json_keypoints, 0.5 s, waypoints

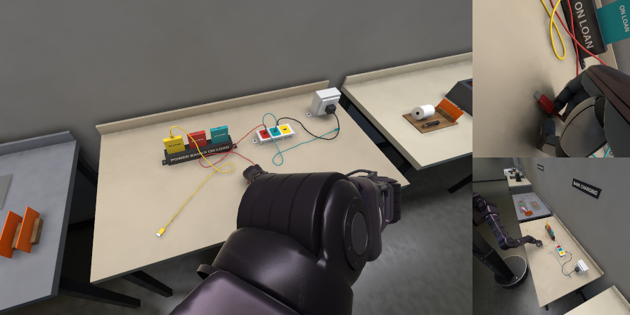R 233 -479 1, -12 -36 -92, 91 -41 5, 0, tips 15 31 91, 15 48 91, 5 36 62, -8 34 55, -18 33 50. Base. Head -61 53. Camera 84 -69 718, 29 -53 -80, -88 -48 0
{"arm": {"points": [246.7, -435.7, 111.7, 223.5, -475.2, 0.3, 241.7, -483.5, 1.3], "thumb": [14.5, 31.3, 90.6], "index": [15.4, 47.6, 91.5], "middle": [5.3, 36.2, 62.4], "ring": [-8.1, 34.0, 55.4], "little": [-17.6, 33.0, 49.8]}, "base": [0.0, 0.0, 0.000], "head": [-1.071, 0.921]}

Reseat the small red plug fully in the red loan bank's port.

{"arm": {"points": [258.3, -421.7, 103.3, 223.4, -476.9, 2.1, 241.9, -484.4, 1.8], "thumb": [14.2, 31.9, 90.1], "index": [15.4, 46.6, 91.5], "middle": [5.3, 36.2, 62.5], "ring": [-8.8, 34.0, 55.1], "little": [-17.5, 33.0, 50.3]}, "base": [-0.1, 0.2, 0.000], "head": [-1.068, 0.921]}
